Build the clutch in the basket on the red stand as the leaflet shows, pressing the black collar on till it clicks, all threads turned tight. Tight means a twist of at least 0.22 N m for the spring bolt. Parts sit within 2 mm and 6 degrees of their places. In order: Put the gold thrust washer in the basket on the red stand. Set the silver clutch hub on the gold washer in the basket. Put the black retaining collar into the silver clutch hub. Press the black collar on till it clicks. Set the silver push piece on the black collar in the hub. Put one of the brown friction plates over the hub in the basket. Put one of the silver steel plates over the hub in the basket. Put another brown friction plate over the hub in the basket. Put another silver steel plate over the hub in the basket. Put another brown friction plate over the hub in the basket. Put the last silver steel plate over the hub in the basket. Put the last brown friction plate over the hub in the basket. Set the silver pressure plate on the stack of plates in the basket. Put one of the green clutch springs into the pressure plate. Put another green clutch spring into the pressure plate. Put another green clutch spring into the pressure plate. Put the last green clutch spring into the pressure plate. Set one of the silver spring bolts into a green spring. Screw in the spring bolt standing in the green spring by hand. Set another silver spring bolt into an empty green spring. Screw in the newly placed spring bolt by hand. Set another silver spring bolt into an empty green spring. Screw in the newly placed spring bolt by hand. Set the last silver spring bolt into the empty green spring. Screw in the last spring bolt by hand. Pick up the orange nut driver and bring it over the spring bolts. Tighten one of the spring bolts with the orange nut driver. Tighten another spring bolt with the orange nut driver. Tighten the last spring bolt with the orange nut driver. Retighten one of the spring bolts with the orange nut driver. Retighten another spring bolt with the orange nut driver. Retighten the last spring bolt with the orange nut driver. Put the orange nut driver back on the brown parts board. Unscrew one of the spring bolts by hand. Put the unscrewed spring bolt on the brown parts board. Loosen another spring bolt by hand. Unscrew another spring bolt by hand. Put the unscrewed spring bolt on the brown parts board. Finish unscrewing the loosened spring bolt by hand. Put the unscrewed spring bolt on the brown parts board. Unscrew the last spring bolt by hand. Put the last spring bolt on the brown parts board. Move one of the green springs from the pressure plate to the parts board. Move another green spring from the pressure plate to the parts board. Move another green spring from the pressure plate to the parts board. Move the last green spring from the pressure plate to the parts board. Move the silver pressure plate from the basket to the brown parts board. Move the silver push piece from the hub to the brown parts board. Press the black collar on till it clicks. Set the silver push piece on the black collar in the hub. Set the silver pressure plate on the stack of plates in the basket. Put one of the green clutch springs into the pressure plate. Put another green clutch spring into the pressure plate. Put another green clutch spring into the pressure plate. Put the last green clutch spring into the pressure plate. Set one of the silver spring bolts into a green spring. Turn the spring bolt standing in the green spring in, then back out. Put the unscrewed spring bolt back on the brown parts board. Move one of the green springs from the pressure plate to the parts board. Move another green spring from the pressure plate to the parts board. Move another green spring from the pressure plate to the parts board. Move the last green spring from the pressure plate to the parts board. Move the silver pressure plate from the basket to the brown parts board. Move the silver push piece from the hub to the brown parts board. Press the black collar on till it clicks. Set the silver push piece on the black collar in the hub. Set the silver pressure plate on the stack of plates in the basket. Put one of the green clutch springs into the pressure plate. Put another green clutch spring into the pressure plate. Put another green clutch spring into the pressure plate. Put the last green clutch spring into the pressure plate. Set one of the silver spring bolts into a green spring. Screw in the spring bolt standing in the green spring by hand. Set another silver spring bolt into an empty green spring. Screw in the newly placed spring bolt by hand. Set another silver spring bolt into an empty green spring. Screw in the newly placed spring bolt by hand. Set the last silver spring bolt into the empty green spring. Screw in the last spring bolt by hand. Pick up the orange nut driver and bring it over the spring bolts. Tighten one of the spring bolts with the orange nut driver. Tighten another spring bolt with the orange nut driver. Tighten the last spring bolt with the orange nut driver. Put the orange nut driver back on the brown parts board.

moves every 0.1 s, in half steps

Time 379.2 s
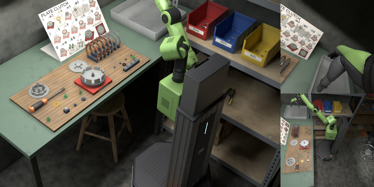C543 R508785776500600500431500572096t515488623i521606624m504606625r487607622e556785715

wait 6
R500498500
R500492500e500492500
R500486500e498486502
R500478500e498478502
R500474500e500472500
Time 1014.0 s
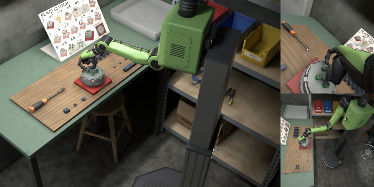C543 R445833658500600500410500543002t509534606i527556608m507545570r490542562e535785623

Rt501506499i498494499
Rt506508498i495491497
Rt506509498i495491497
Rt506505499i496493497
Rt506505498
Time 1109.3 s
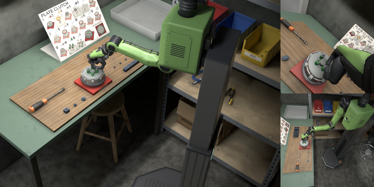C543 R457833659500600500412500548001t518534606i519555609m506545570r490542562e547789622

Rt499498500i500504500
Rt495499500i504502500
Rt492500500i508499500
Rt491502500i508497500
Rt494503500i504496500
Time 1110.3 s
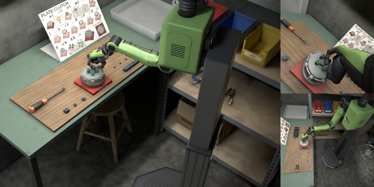C543 R457833659500600500412500548000t510537607i526553608m506545570r490542562e547789622

Rt507505497i496494496
Ri495494496
Rt507506496
Rt507507496i496494496
hold
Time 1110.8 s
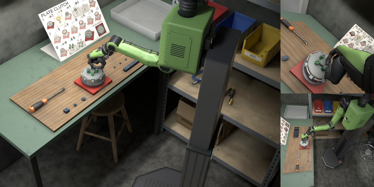C543 R456833659500600500412500548000t515535607i521554609m506545570r490542562e547789622

Rt505508496
hold
Rt502499499i499502499
Rt502498499i499505499
Rt501497499
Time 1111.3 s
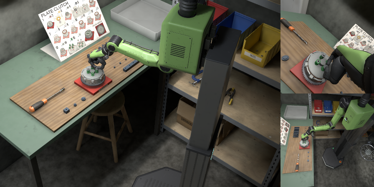C543 R457833659500600500412500548001t518534606i519556608m506545570r490542562e547789622

Rt497498500i502503500
Rt493500500i506500500
Rt491502500i509497500
Rt492502500i506496500
Rt498503500i502495499
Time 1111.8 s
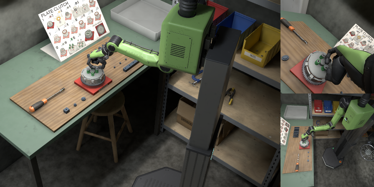C543 R457833659500600500412500548002t509534606i527557608m506545570r490542562e547789622

Rt503506499i497493498
Rt506509498i495491497
Rt506506498
hold
Rt507506497i496494496
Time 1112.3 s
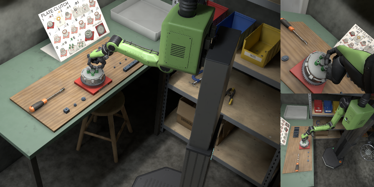C543 R456832659500600500412500548000t511537607i526553609m506545570r490542562e547789622

hold
Rt507506496i496494495
Rt507507496i496494495
hold
Rt505507496i498493496
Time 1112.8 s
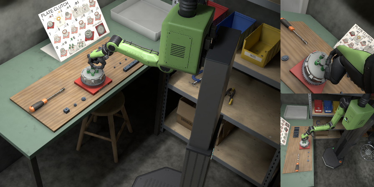C543 R457833659500600500412500548000t516535607i520554609m506545570r490542562e547789622

Rt505508496i500493496
Rt502499500i499501500
Rt502498499i499504499
Ri499505499
Rt499498500i501504500
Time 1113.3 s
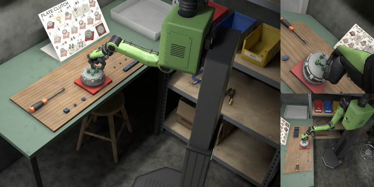C543 R457833658500600500412500548003t519533606i519558608m506545570r490542562e547789622

Rt495499500i505501500
Rt491501500i508498500
Rt490502500i507496500
Rt495503500i503495500
Rt501505499i499493499
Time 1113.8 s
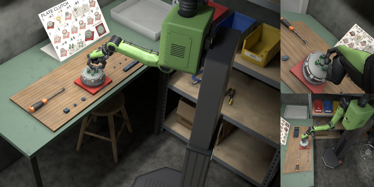C543 R457833659500600500412500548001t508534606i527556608m506545570r490542562e547789622

Rt505508498i495492497
Rt506508498i495492497
Rt506505499
Rt507505498i497494496
Rt507505497
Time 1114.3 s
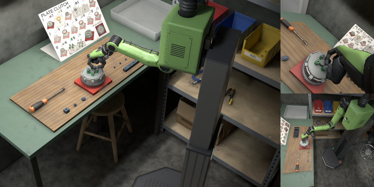C543 R456832659500600500412500548000t511537607i525553609m506545570r490542562e547789622

Rt507506496i496494495
Rt507506496
Rt507507496
Ri499493496
Rt505508496
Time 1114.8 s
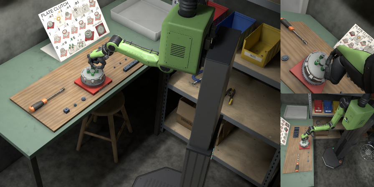C543 R457833659500600500412500548000t516535607i520554609m506545570r490542562e547789622

hold
Rt503499499i499502499
Rt503497499i499505499
Rt501497499
Rt496498500i503503500
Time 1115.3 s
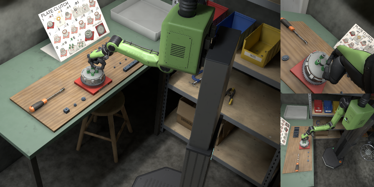C543 R457833658500600500412500548004t519533606i519558608m506545570r490542562e547789622

Rt492500500i507499500
Rt490502501i508497500
Ri505496500
Rt498504500i500495499
Rt504507498i496492498
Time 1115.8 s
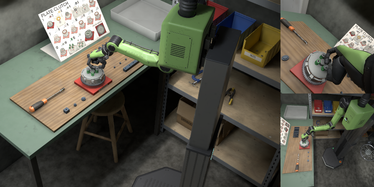C543 R457833659500600500412500548000t508535606i527555608m506545570r490542562e547789622

Rt507509497i495491496
Rt506506498i496493497
Rt506505498
Rt507505497i496494496
hold
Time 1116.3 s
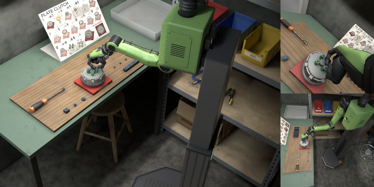C543 R456832659500600500412500548000t511537607i524553609m506545570r490542562e547789622

Rt507506496i497494496
Rt507506496
Rt508506496i498494496
hold
Ri499494497
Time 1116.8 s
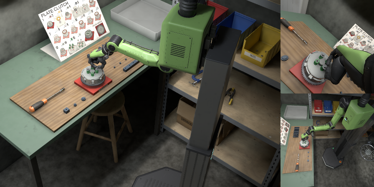C543 R457832659500600500412500548000t515536606i520553608m506545570r490542562e547789622

Rt504498500i499502501
Rt504497500i499506501
Rt503497500
Rt499498500i502504500
Rt494500500i505501500
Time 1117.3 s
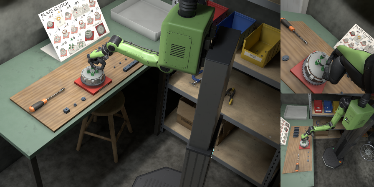C543 R456833658500600500412500548004t518532606i519559609m506545570r490542562e547789622

Rt491501500i508498500
Rt492502500i507497500
Rt496503500i503495499
Rt502506499i498493498
Rt506509498i495491497
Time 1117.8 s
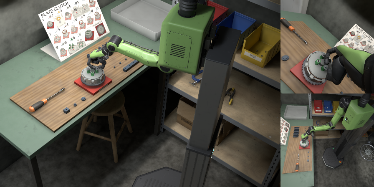C543 R457833659500600500412500548000t509536606i526554608m506545570r490542562e547789622

Rt507507498i495493497
hold
hold
Rt505506497
Rt506506496
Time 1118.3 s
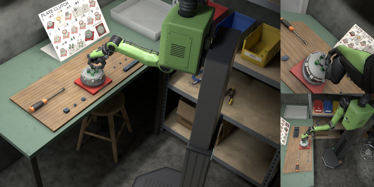C543 R457832659500600500412500548000t513536607i523554609m506545570r490542562e547789622

Ri497494496
Rt506507496
hold
Rt505508496
Rt503500499i499501499
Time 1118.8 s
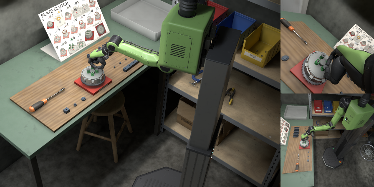C543 R457832659500600500412500548000t516535607i520554609m506545570r490542562e547789622

Rt503499499i499503499
Rt502498499i498505500
Rt499498500i500504500
Rt495499500i504502500
Rt492500500i508499500
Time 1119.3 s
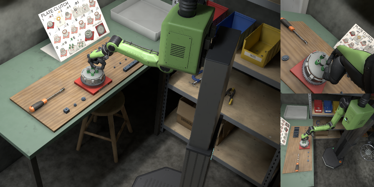C543 R457833659500600500412500548004t517533606i520559608m506545570r490542562e547789622

R500500500t491502500i508497500
Ri504496500
Rt499505500i499494499
Rt505508498i496492497
Rt506509497i495491496
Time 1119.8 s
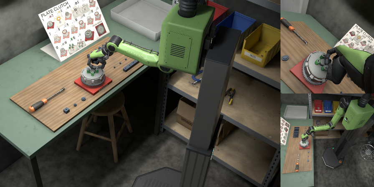C543 R456833659500600500412500548000t510537606i526553608m506545570r490542562e547789622

Rt506505498i496494497
hold
Rt507505497
Ri497494496
Rt507506496
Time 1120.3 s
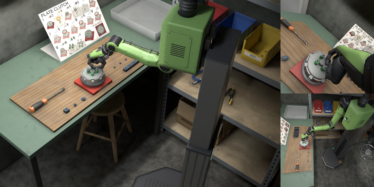C543 R457833659500600500412500548000t512536607i523553608m506545570r490542562e547789622

Rt507506496
Rt507506496
Ri499494497
Rt506506497
Rt505498500i498503500
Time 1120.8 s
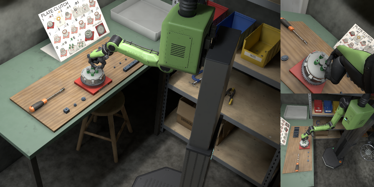C543 R457833659500600500412500548000t514536606i519553608m506545570r490542562e547789622

Rt505496500i499506501
Rt504496500
Rt498498500i502504501
Rt493500500i506500500
Rt490502500i508498500
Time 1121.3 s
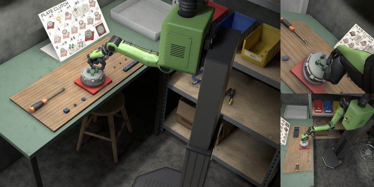C543 R456833658500600500412500548005t515532606i521559609m506545570r490542562e547789622

Ri506496500
Rt498504500i502495499
Rt503507498i497493497
Rt506509497i495491496
Rt506506498
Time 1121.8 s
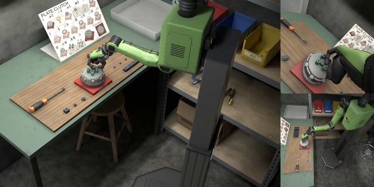C543 R456833658500600500412500548000t510537606i525553608m506545570r490542562e547789622

Rt506505498
Ri496494496
R500502500t507505497
Ri496494496
Rt507507496
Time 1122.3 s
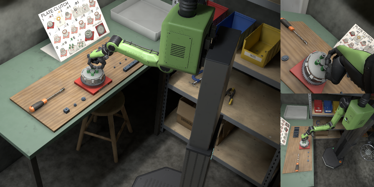C543 R457833659500600500412500548000t513535607i523554609m506545570r490542562e547789622

Rt506507496i497494496
hold
Rt505508496
Rt503500499i499501499
Rt503499499i499504500
